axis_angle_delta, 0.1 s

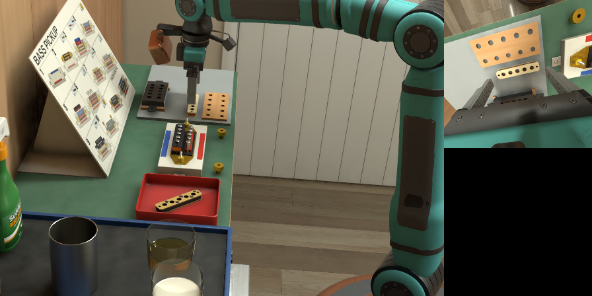R 611 -281 61, 0 1 -100, -3 100 1, 110. Camera 448 1371 858, 4 -86 -50, -99 -9 7

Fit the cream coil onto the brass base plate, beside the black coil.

position: 0.0 -0.4 -1.5; rotation: -0.31 -0.13 0.94 1.0
